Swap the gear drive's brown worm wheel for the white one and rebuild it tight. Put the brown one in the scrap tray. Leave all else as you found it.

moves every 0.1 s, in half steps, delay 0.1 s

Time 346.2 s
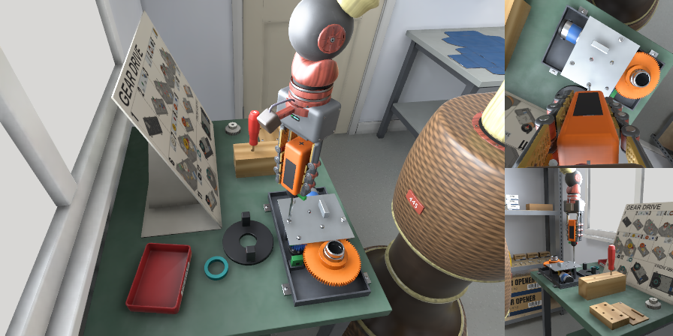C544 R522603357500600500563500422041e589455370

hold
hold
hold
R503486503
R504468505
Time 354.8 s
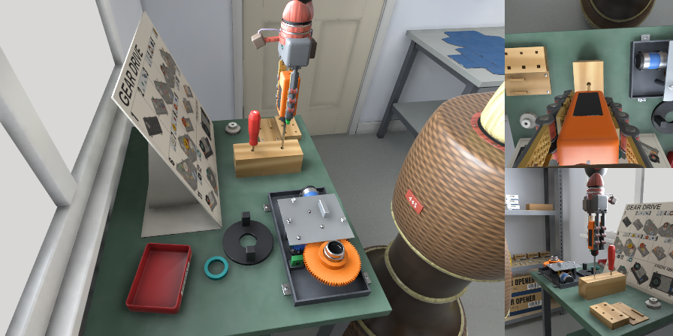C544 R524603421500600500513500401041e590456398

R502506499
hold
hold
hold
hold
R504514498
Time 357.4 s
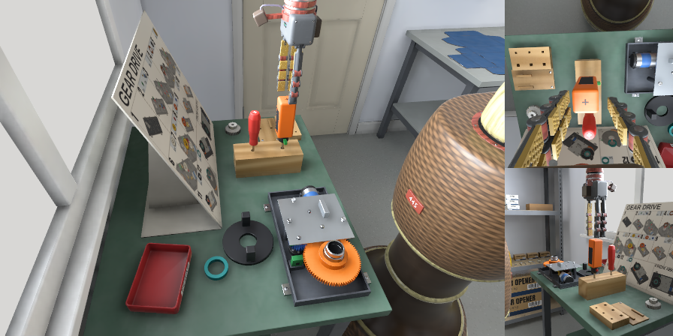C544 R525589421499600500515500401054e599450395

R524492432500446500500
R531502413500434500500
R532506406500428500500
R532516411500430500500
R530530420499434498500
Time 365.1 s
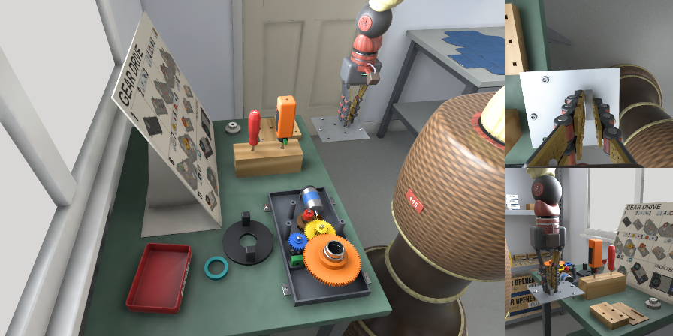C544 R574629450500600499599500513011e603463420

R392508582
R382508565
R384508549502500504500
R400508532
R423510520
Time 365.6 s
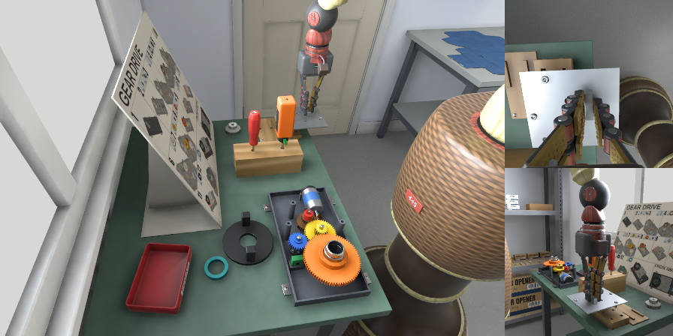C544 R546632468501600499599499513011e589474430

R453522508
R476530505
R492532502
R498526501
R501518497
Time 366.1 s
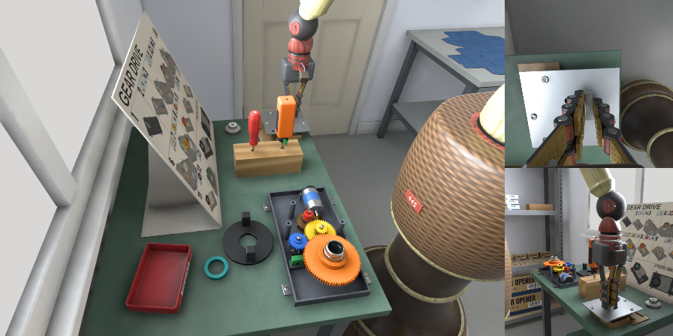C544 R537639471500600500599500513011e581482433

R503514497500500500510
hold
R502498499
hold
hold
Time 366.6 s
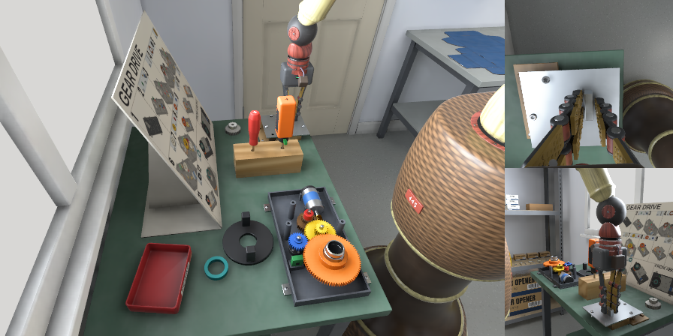C544 R537642471500600500599500513021e579485434

hold
hold
hold
R505496496
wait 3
R504476494500500500540
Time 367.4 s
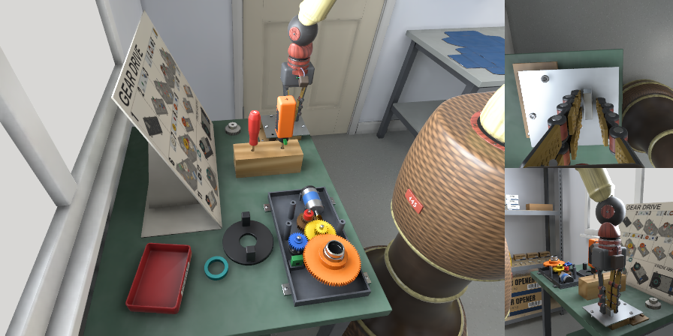C544 R537642470500600500599500513021e580484434

R507456490500500500540
R514454478501500502540
R526468462500500500540
R538480439500500500540
R547484419500500500540
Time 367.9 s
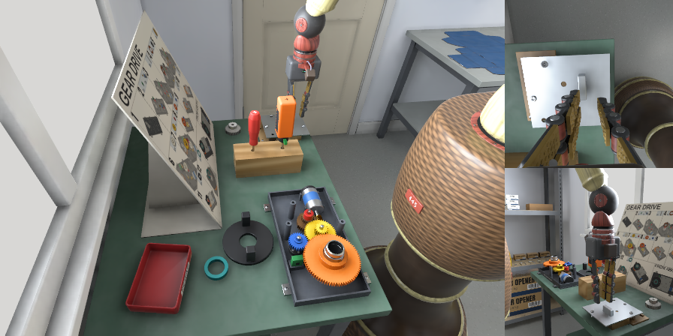C544 R540634465500600500599500513028e583478429

R555484398500500500537
R558482386
R554482378
R548484375
R538482372
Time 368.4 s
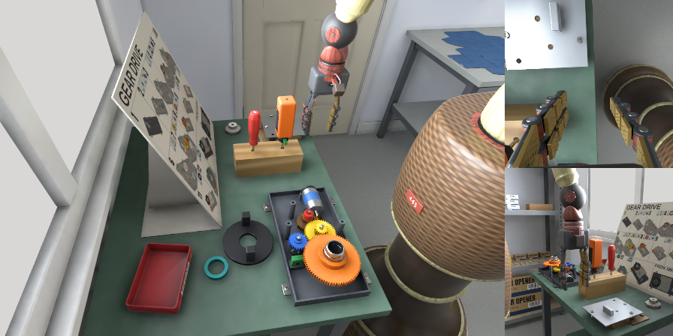C544 R553631437499600501599501513061e590467415

R533482370497500499500
R526482369
R519484368
R507484367
R500484366
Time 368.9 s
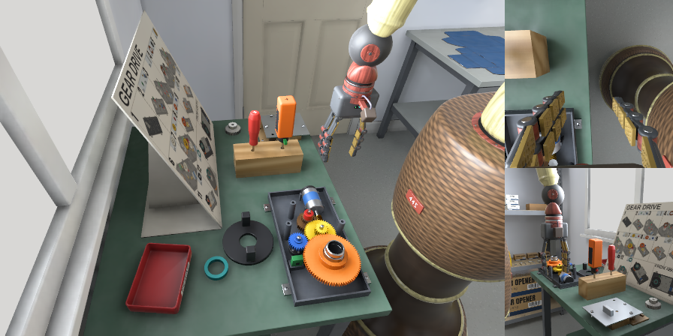C544 R560627404499600501599500513069e594460396

R492482367
R486482368
R477482368
R469482369
R461484371
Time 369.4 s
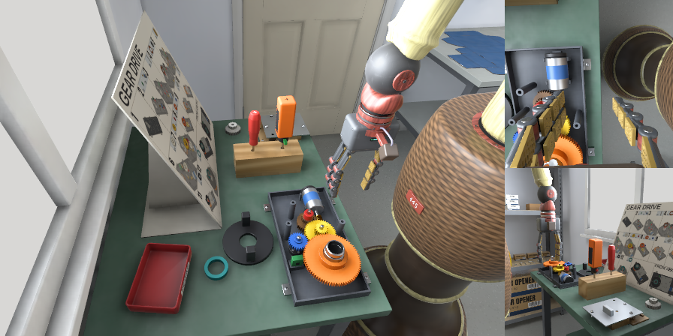C544 R556623370499600502599500513069e595457376

R456484375
R455490387
R457494401
R463500424
R473502446
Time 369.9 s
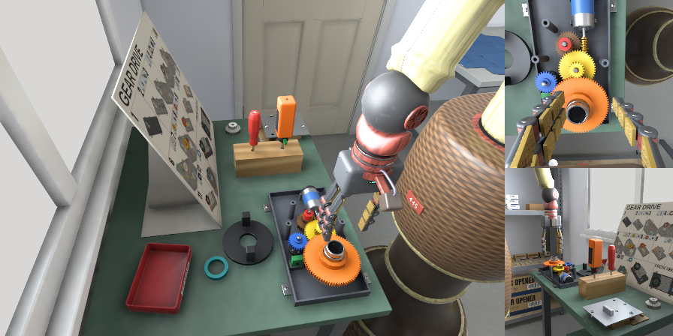C544 R546621341500600502599500513069e592459360

R486500474
R493496490
hold
hold
hold
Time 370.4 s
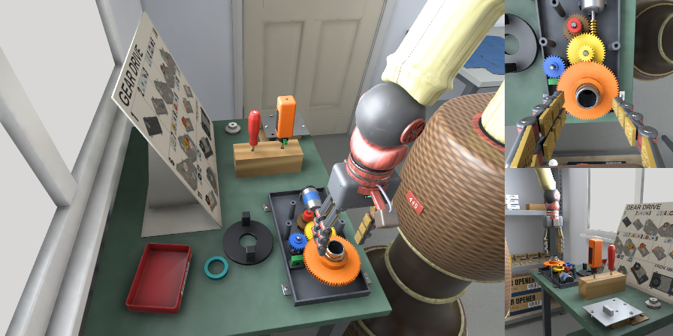C544 R543622336500600500599500513069e590461356

hold
R500498504
R498498505
hold
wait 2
R501512502
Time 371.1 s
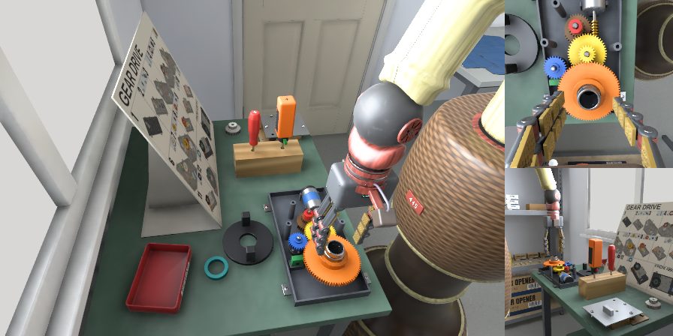C544 R543622336500600500599500513069e590462357

R501526502
R501538502
R501538502
R503534503
R503524503498500501478
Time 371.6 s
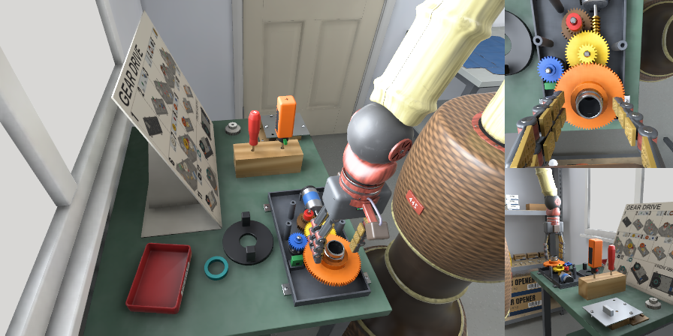C544 R542630336500600500599500513069e585466354

R501512502
R501504502
R501498502500500500500
R503498503
hold
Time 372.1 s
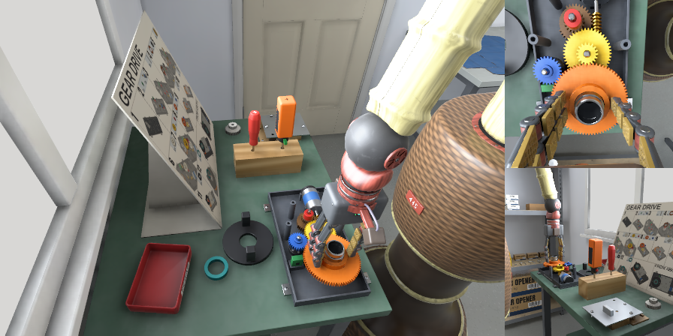C544 R542633336500600500599500513061e582469354

hold
hold
hold
hold
hold
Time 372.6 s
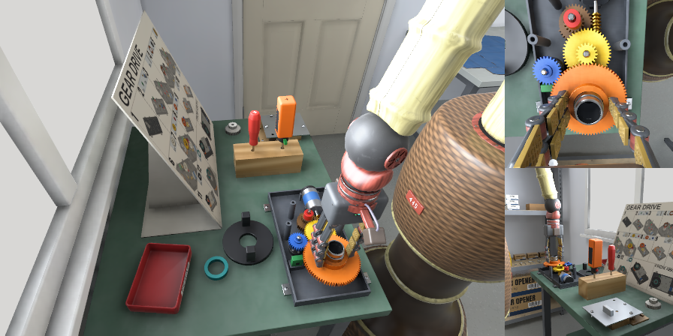C544 R542633336500600500599500513056e582469354

R503498503
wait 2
R503476503
R502452504
R501428502
R498420501
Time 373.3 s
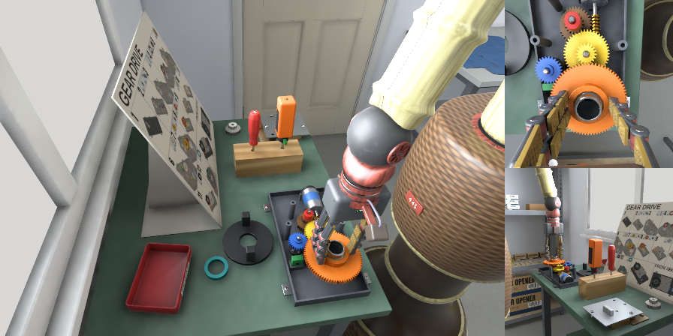C544 R543629336500600500599500513056e585466355

R490432498
R478454495
R457478489
R436492481
R420500475
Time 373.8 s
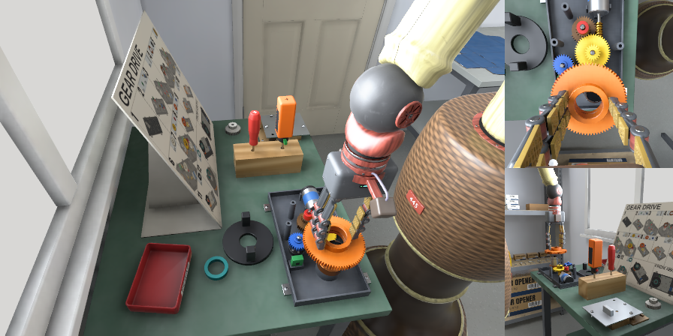C544 R538616335500600500599500513056e591459358

R412506472
R413520474
R419536476
R421550477
R420554475
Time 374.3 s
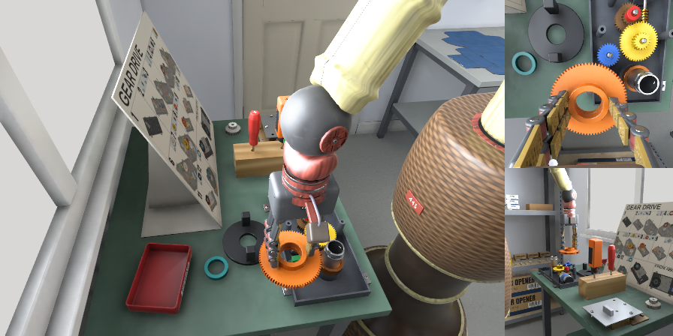C544 R517621328501600500599499513056e577469353

R435560479
R454564486
R473560493
R485552496
R496540500
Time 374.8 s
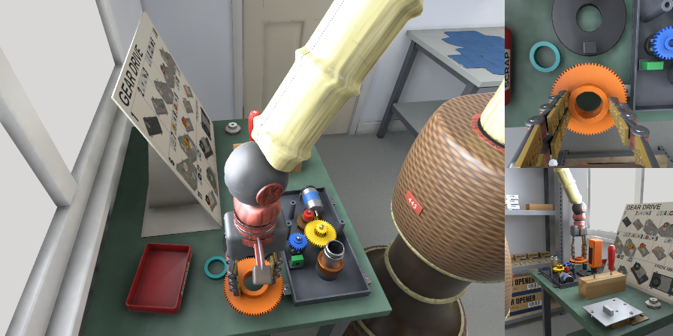C544 R501637323501600500599499513056e562486348

R501530502
R501520502
R501512502500500500510
hold
hold
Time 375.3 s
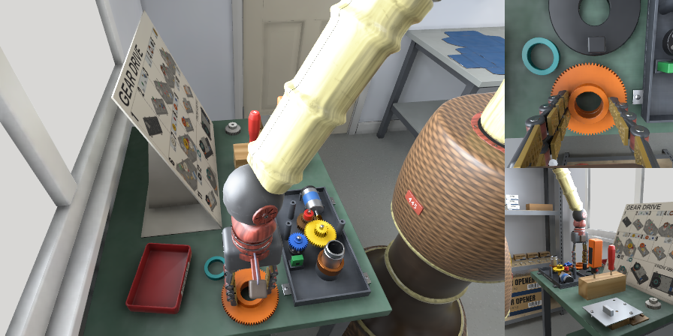C544 R500645323500600500599500513056e559492346

hold
hold
hold
R503474503
R504452505500500500467
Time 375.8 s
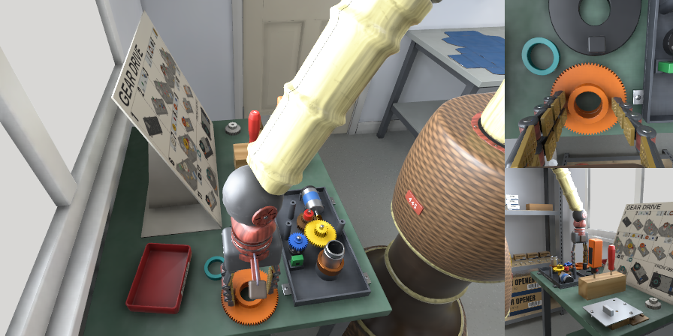C544 R500645323500600500599500513066e559492346

R507438510
R518446520
R530452537
R544456553
R555456567
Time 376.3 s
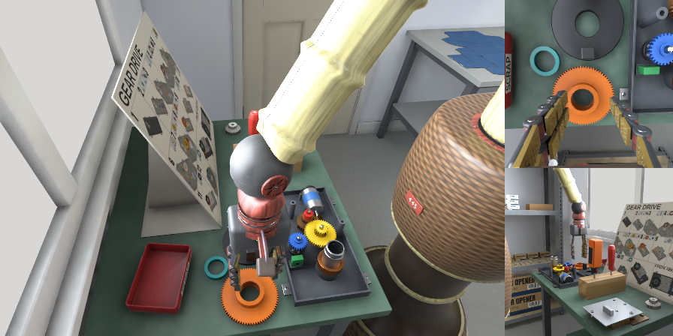C544 R503633326500600500599500513056e565482350

R560454574
R564462578
R565476580
R568486581
R566490582
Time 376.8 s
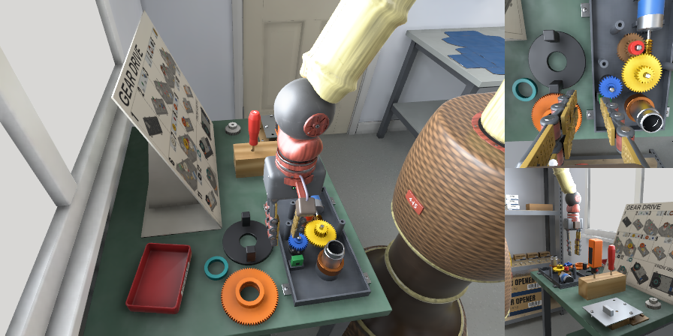C544 R519624345499600500599501513033e576469361

R564494576
R556496569
R543504551
R529510535
R515510518
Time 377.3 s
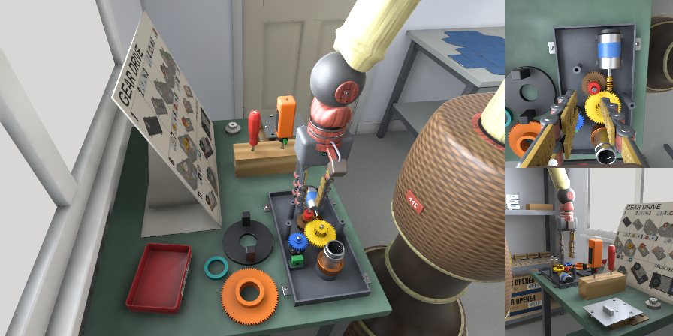C544 R533624363500600499599501513033e584463371

hold
hold
hold
hold
hold
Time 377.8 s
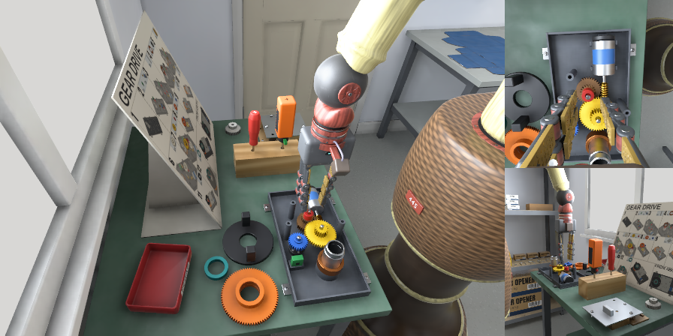C544 R535625365500600500599500513033e583464371

R501512502
R501528502
R501538502
R500538500
R503532501
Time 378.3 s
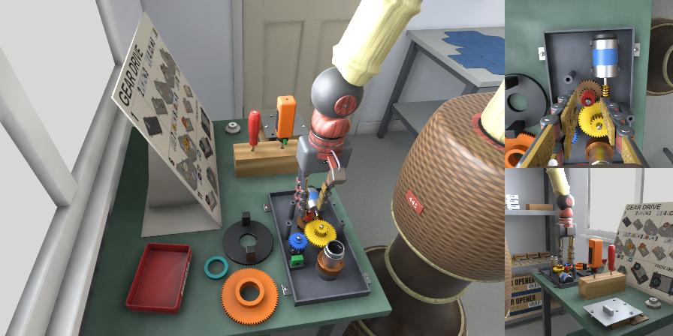C544 R535631364500600500599500513033e580467371

R503526501499500503477
R501514502
hold
R501498502500500500500
hold
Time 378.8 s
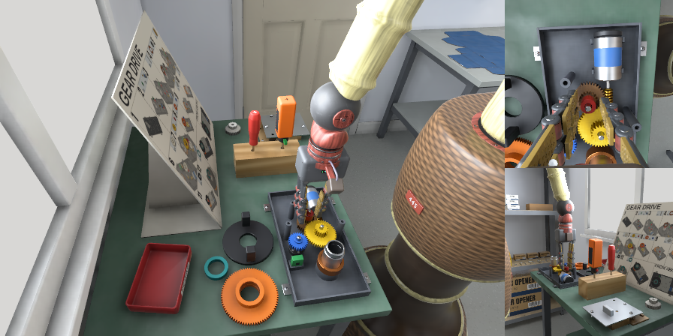C544 R535637364499600500599501513028e576471370

hold
hold
hold
hold
hold
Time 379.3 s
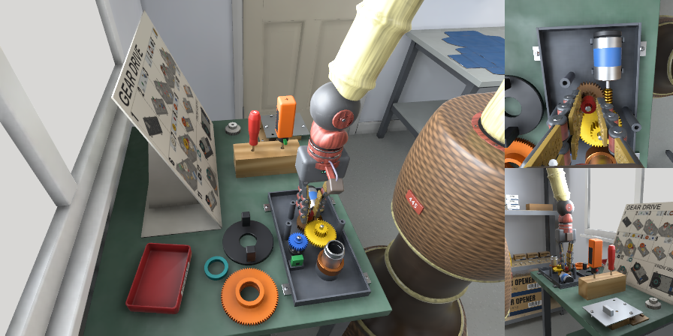C544 R535637364500600500599500513020e576471370

hold
R501476502
R501454502
R499440503
R495444504
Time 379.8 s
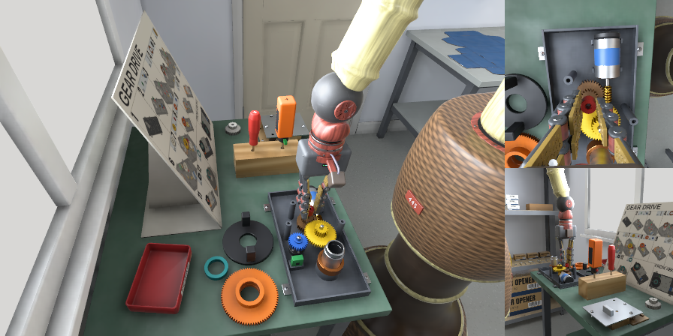C544 R535631364499600500599501513020e579468371

R479460507
R464480512
R445500523
R428510535
R421518549
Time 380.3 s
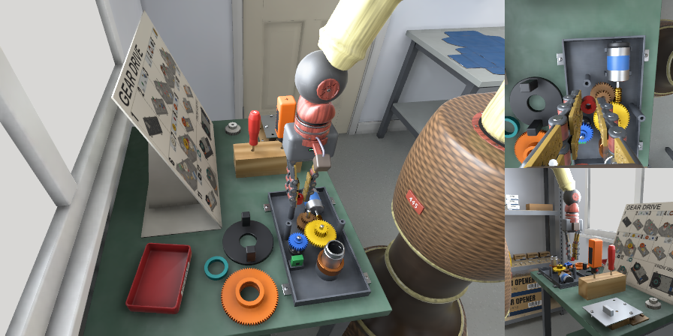C544 R526625368500600500599500513020e580465373

R425524558
R434534568
R441544573
R452550577
R462550575
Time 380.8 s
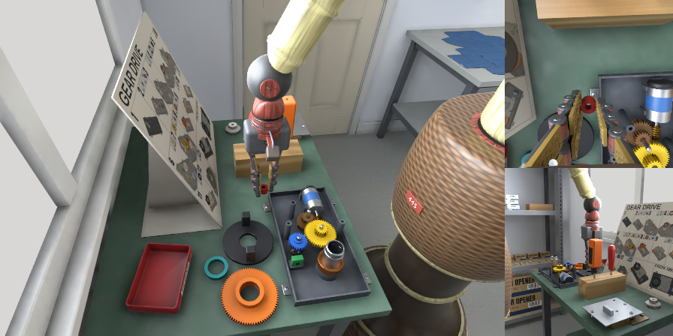C544 R508635384501600499599499513020e566476381

R475546560
R487540543
R497532521
R501526506
R502520499
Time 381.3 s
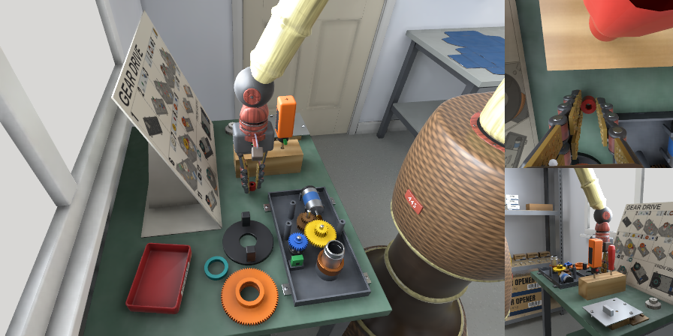C544 R502646396500600499599500513020e558487389

R501514497500500500510
hold
hold
hold
hold
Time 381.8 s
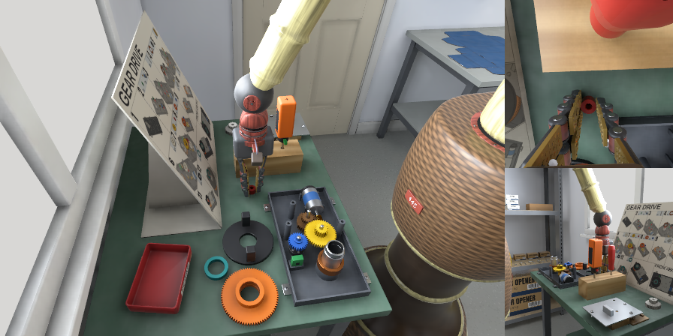C544 R502648395500600500599500513021e557490389

hold
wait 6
R504496498
R503494497
hold
hold
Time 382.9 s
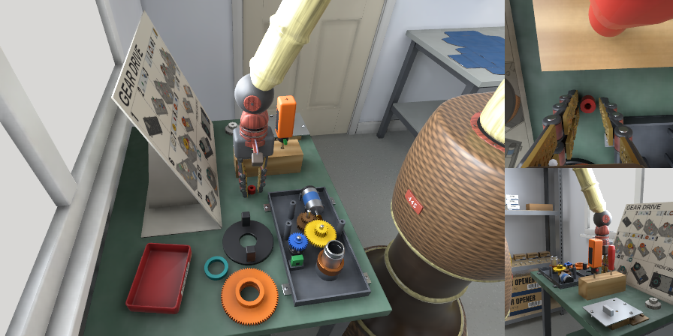C544 R502648395500600500599500513030e557490389

hold
R502476499501500502508
R505452496
R508442483
R516448468
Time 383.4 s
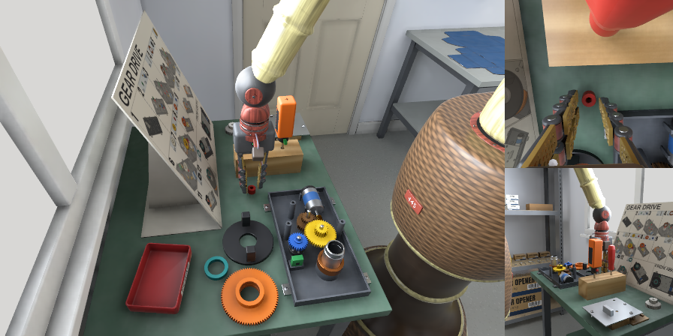C544 R502642394499600500599501513030e559486389

R524450447
R534448430499500498500
R545448420
R554448420
R564458423
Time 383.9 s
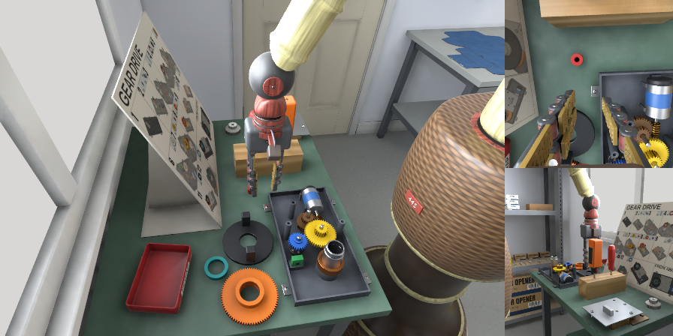C544 R510630379499600500599501513038e568475380

R569468425
R578480429
R582486434
R584490444
R579492455
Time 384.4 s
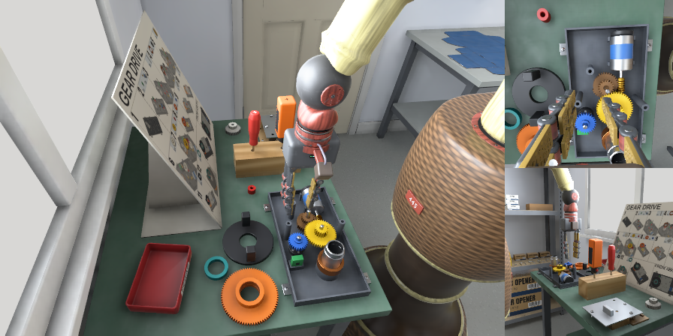C544 R529624360499600500599501513038e580465370

R563502469
R544510482
R521508493
hold
hold
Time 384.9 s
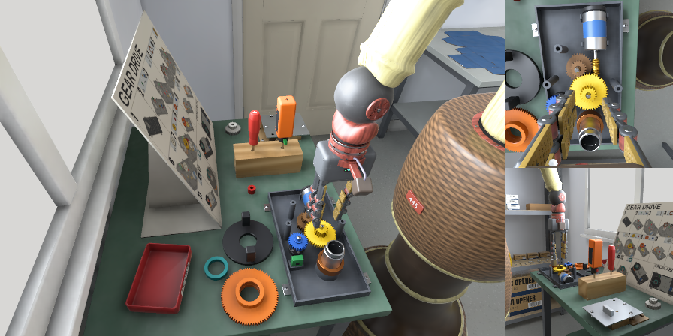C544 R540625353499600500599501513038e586463365

R503498503
R503500503
R503512501
R501526502
R502536504
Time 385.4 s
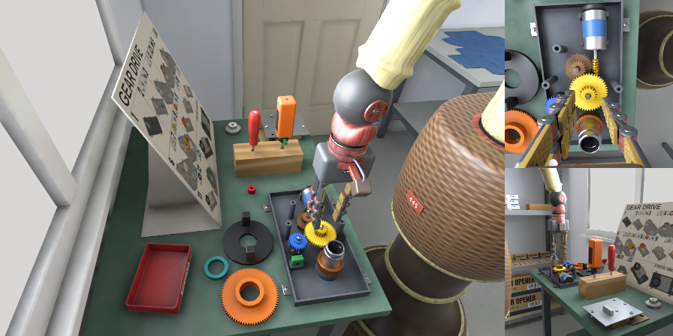C544 R541627353500600500599500513038e586463365

R501538502
R501532502
R503526501500500500477
R502514504
hold
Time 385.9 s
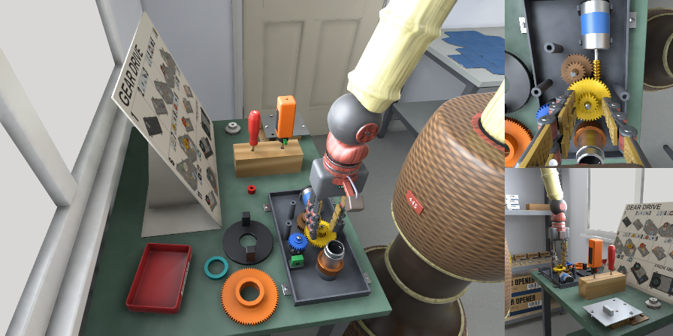C544 R541636353501600500599499513038e579470364

R501498502
hold
hold
hold
hold
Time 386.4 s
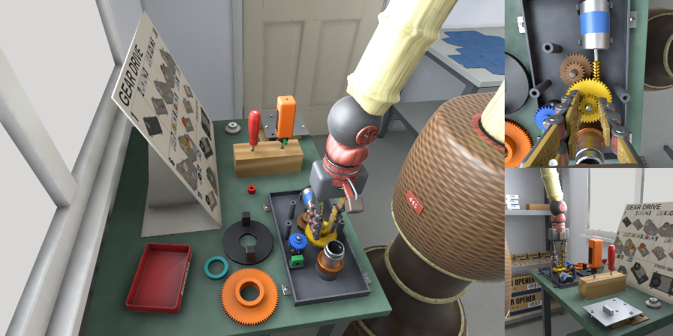C544 R541637354500600500599500513025e578471363

hold
hold
R502496504
R500496504
hold
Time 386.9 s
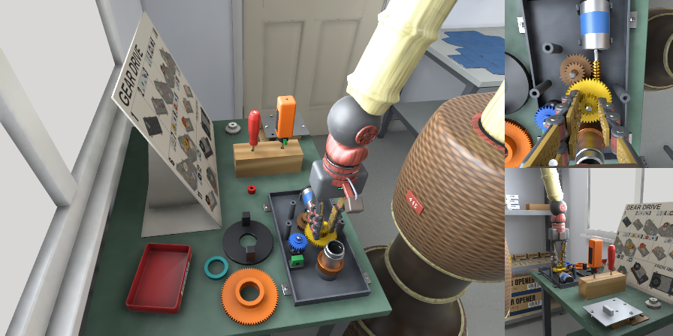C544 R541637354500600500599500513024e578471363

hold
hold
R503476501
R503454501
R501432502
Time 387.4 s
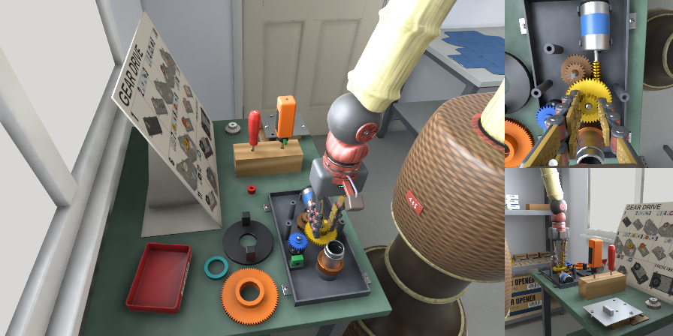C544 R540634354500600500599500513024e579470364

R501428506500500500500
R491436509
R484458514
R464478523
R446492536
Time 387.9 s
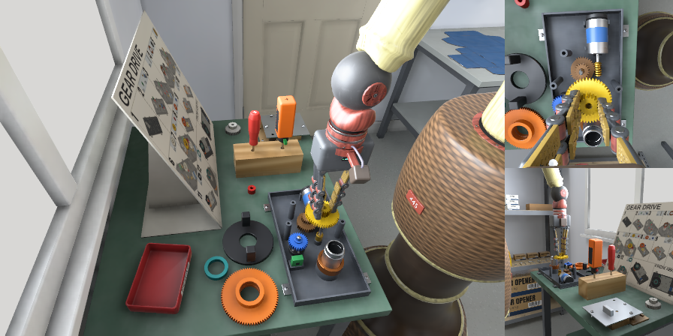C544 R538620356500600500599500513024e589460367

R430498549
R418502557
R413508560
R413514560
R414520557
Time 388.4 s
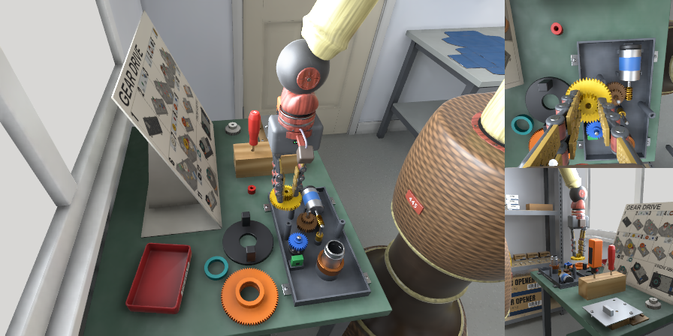C544 R518621369501600499599499513024e579465373

R419526554
R433528546
R447530538
R467544524
R481558515
